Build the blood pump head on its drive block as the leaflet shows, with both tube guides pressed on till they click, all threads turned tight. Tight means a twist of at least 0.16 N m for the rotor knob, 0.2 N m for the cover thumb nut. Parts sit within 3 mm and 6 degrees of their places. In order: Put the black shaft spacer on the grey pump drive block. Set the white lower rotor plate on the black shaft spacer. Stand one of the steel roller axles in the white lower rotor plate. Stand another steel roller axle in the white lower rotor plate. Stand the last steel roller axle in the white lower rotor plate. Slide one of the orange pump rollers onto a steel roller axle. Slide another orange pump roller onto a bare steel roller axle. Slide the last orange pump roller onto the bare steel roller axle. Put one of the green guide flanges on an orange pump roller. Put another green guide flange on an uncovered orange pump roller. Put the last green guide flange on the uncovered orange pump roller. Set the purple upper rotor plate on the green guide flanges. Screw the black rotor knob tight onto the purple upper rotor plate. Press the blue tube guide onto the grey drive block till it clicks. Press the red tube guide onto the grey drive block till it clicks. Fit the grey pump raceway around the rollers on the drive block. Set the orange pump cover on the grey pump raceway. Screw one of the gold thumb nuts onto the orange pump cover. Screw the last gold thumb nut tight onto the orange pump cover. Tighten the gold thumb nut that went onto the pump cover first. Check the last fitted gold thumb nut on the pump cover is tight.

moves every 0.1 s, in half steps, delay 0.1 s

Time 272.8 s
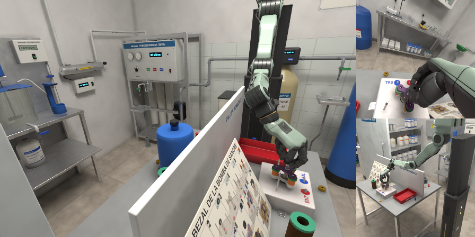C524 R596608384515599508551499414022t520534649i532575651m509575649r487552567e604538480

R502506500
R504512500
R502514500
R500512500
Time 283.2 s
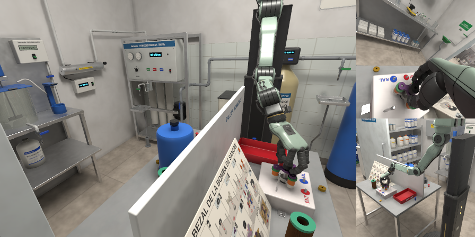C524 R597614384499600500535500406043t520526649i531587650m509587649r487548580e615551492

R498498500500440498500
R498498500500448498500
R500498500502472500500
R500500500502492500500
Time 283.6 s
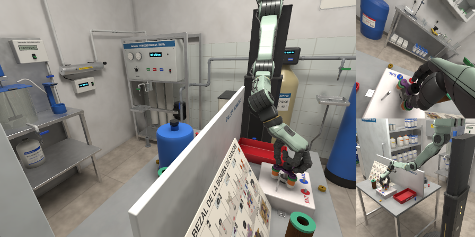C524 R597614384500600499569499428043t520526649i531587650m509587649r487548580e607541481

hold
Rt500503500i500496500m500498501
Rt500505500i500494500m500496501
Rt500505500i500494500m500495500
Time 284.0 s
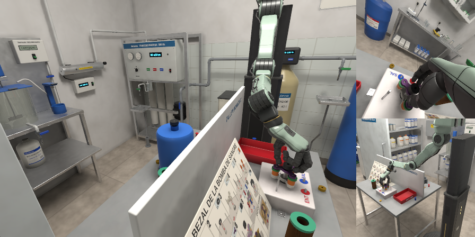C524 R597614384500600500570500428040t520527649i531585650m509586650r487548580e606539480

R500500500t500505500i500494500m500494500
Rt500505500i500494500m500494500
Rt500505500i500494500m500494500
Rt500505500i500493500m500494500
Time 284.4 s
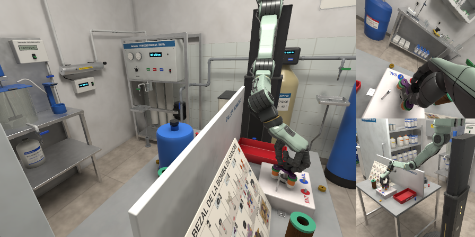C524 R597614384500600500570500428026t520533649i531577650m509579650r487548580e606539480

Rt501510497i499494498m499494497r500500499
Rt502525491i498487495m499488494r500500497
Rt504539483i497481492m499481490r500500496
Rt505540482i497480492m499480491
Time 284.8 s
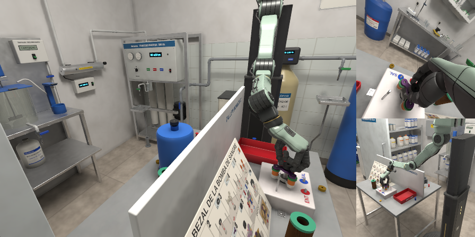C524 R597614384500600500570500428022t520535648i531575650m508577650r487549578e606539480

Rt504540483i496480492r500500497
Rm498479491r500500497
Rr500500497
Rr500501497
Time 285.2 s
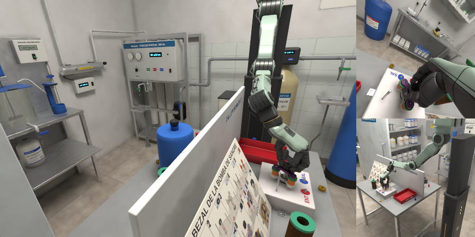C524 R597614385500600500570500428021t520536648i531574650m508577650r487549573e606539480

R498498500500508500500r500501497
R498500500500532500500
R500500500500552500500i497479492r500501497
R500498500498538502500
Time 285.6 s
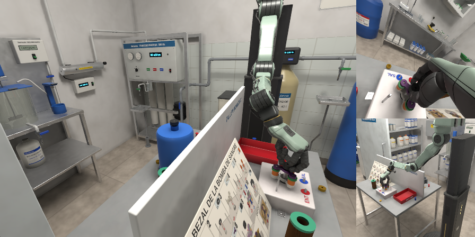C524 R597614385501600500557500418020t519536648i531574650m507577650r487550570e608543483

hold
R498498498500502500500t507540483r500502499
hold
R498498498500504500500
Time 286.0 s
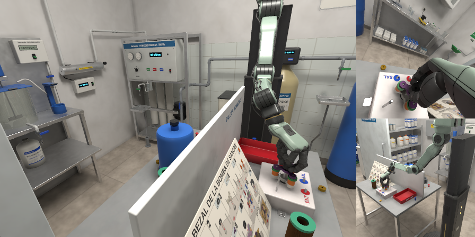C524 R597614385500600500548500412020t518536648i531573650m507577650r487551568e611547488

R498500500500524500500
R498500500500548500500
R498498500500544500500
R498498498500522500500t510539483m500479490
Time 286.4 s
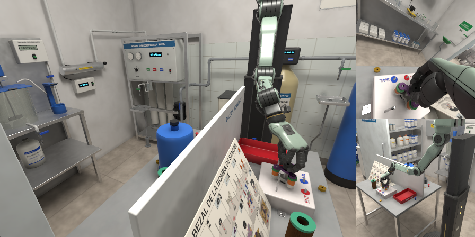C524 R598614385500600500527500404019t515537648i532573650m507577650r487552568e614551492

hold
Rt513539483
hold
R498498498500514502500
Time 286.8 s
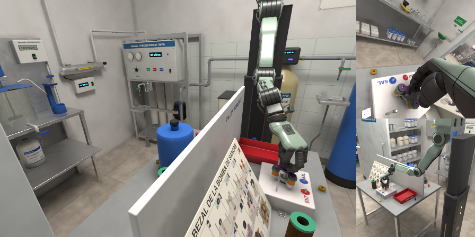C524 R598614385501600500521500402019t515537648i532573649m508577650r487552568e616552494

R498498500500536502500
R498498500500548500500
R498498500500534500500t513540482
hold
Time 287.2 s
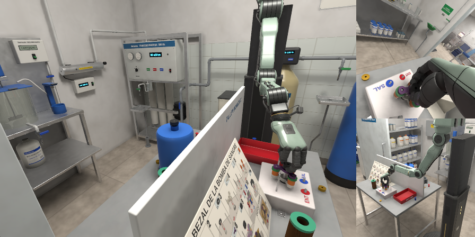C524 R598614385501600500497500400019t514537648i532572649m508577650r487552568e619554497

R496498500500504502500
Rt515540482
hold
R496498500500504500500
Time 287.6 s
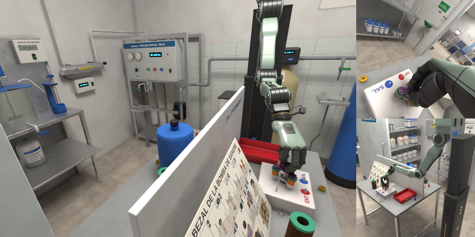C524 R598614385500600500494500400019t515537648i532573649m508577650r487552568e620555497

R496498500500520500500t516540482i495480492
R498498500500538500500
R496498500500530500500
hold
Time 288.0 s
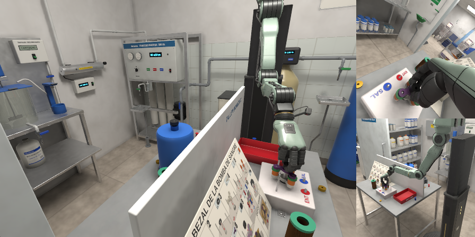C524 R598614385500600499478499403018t514537648i532571649m508578650r487552568e622556498

Rt519540482m499477489
R494498501
Rt517533487i496485494m498481492
Rt507513497i498494498m499492497
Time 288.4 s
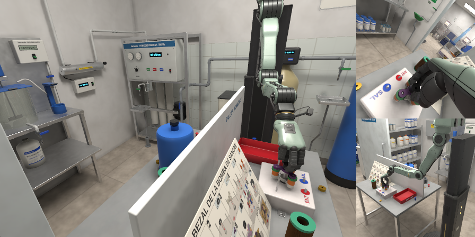C524 R598614384500600499476499403018t513537648i533571649m509578650r487552568e622556499

Rt499500500i499500500m499500500
Rt500499500i499501500m500501500
hold
Rt501500500i500501500m500501500
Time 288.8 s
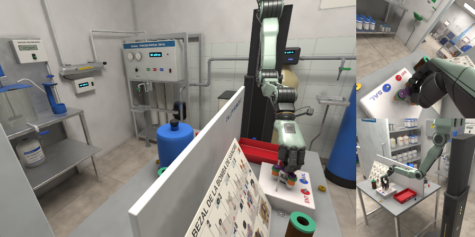C524 R598614384500600499475499403023t512535648i533573650m508579650r487552568e622556499

Rt501499500i500502500m500503500
Rt503494500i499507500m500506500r500499503
Rt505491500i499511499m500508499r500498506
Rt505492500i497512499r500499506
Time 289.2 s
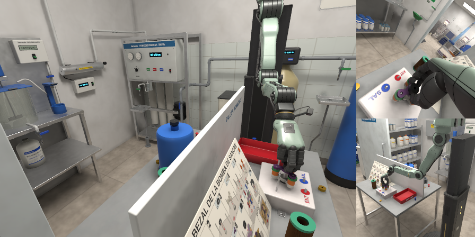C524 R597614384500600499475499403031t514531648i533579650m508583650r487551569e622556498

Ri498506500m500503500r500499506
Rt502499500m500500501r500499506
Ri500499501r500498505
Rm500499500
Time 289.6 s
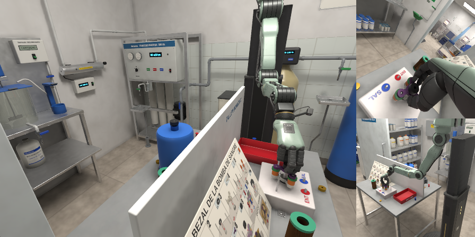C524 R597614385500600499475499403044t519525648i531587650m508588650r487549578e622556498

hold
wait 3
R502502500
hold
R500500502
